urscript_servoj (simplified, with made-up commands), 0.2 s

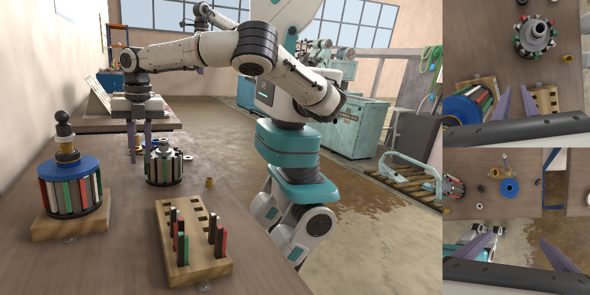R joints -8 126 36 96 -49 107 -153, 350 -368 349, 0 0 -100, 0 -100 0, 128. L joints 118 29 -122 75 -62 81 135, 551 212 139, 0 0 -100, -99 -14 0, 27. Torso joints 342. Base. Camera 446 897 419, -16 -93 -33, -99 15 6
right: servoj([-0.1337, 2.2061, 0.6305, 1.6761, -0.8568, 1.8733, -2.6705])
right: rq_move(0)
left: servoj([2.0547, 0.5095, -2.1247, 1.3137, -1.0834, 1.4051, 2.3553])
left: rq_move(202)
set_torso([0.342])
set_base([0.000, 0.000, 0.0000])

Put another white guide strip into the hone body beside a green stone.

left: servoj([2.1062, 0.6750, -2.1606, 1.4357, -1.1236, 1.4157, 2.3191])
set_base([0.000, 0.000, 0.0003])
